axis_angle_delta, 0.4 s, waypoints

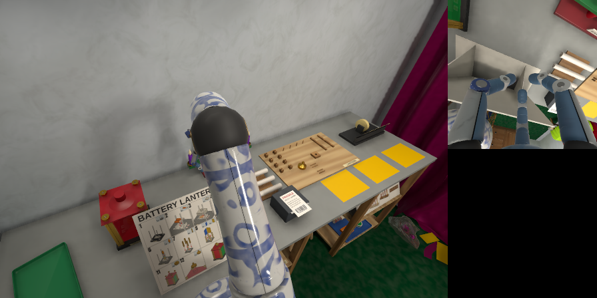R 572 -99 264, -1 0 -100, -10 -100 0, 26, tips 0 -21 146, 18 11 147, -18 11 146. Base. Camera 16 113 857, 68 -34 -65, -45 -89 0

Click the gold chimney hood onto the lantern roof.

position: 0.0 -14.2 -3.2; rotation: 0.03 0.00 1.00 9.6; gripper: 2.7; thumb: 0.0 0.0 0.0; index: 0.1 -0.1 0.0; middle: 0.0 0.0 0.0
base: 0.0 0.0 0.0
